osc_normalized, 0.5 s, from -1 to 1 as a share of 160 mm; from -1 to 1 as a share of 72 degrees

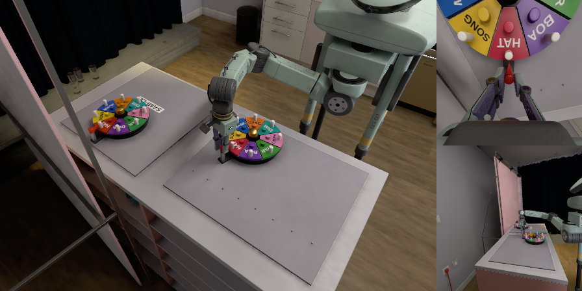R 649 -247 87, 0 0 -100, 30 95 0, 18. Base. Camera 1236 188 855, -55 -42 -72, -60 80 -1

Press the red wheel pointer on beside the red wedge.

[0.000, 0.001, -0.099, 0.000, 0.000, 0.000, 1.00, 0.000, 0.000, 0.000]
